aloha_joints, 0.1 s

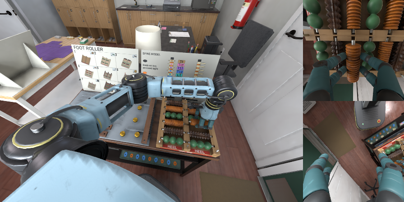R joints 122 84 -91 132 114 -110 -29, 316 -302 263, 0 0 -100, 16 99 0, 112, tips 19 -66 131, 19 66 131, -19 66 131, -19 -66 131. L joints 75 11 -78 81 -106 97 92, 476 -12 83, 0 0 -100, 91 40 0, 28, tips 19 21 130, 19 -23 131, -19 -23 131, -19 21 131. Torso joints 612. Base. Head 33 49. Camera 119 41 549, 55 36 -75, 55 -84 0
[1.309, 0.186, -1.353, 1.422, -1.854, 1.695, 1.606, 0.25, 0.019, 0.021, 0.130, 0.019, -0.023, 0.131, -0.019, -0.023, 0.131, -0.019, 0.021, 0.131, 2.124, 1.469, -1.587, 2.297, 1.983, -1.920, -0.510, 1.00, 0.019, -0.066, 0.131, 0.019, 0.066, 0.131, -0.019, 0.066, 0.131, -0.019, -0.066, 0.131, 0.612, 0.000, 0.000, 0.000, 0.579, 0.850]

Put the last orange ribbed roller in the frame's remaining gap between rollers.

[1.308, 0.191, -1.353, 1.428, -1.854, 1.696, 1.607, 0.12, 0.019, 0.013, 0.128, 0.019, -0.007, 0.125, -0.019, -0.007, 0.125, -0.019, 0.005, 0.125, 2.124, 1.469, -1.587, 2.297, 1.983, -1.920, -0.510, 1.00, 0.019, -0.066, 0.131, 0.019, 0.066, 0.131, -0.019, 0.066, 0.131, -0.019, -0.066, 0.131, 0.612, 0.000, 0.000, 0.000, 0.579, 0.850]
